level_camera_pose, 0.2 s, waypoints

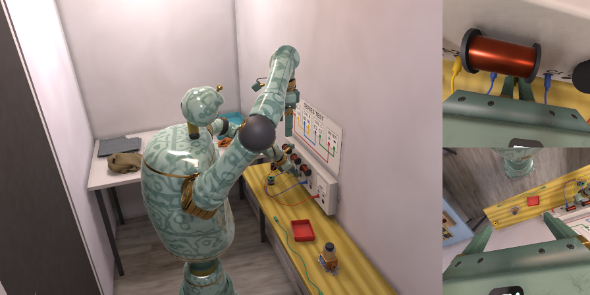R 164 484 1055, 0 100 0, -8 0 100, 110. L 303 986 1543, 61 78 14, 22 1 -98, 11. Base. Camera 1072, -4 46 89, 100 8 0
R541621514500600500492500600110 L576747636561578514522501402011 B500500500

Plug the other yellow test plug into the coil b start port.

R542621514500600500492500600110 L579746637563576515522501402000
